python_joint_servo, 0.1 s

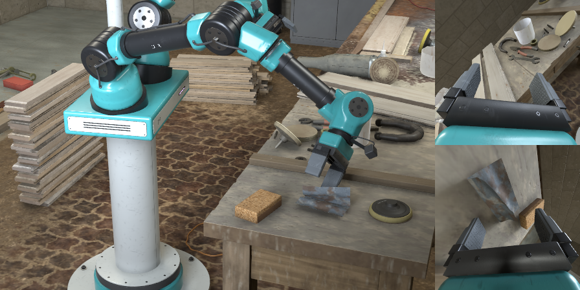R joints 18 59 65 -63 76 42, 696 -613 59, -32 -59 -74, -35 -65 67, 94. L joints -2 28 139 148 51 -52, 508 46 212, 77 -57 -28, -59 -49 -64, 94. Camera 777 -2198 846, -19 89 -41, 98 21 0
right.servo_j([0.321, 1.021, 1.138, -1.104, 1.335, 0.732])
right.gripper.move(0.094)
left.servo_j([-0.035, 0.492, 2.419, 2.585, 0.895, -0.912])
left.gripper.move(0.094)

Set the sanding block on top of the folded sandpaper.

right.servo_j([0.314, 0.998, 1.158, -1.087, 1.300, 0.730])
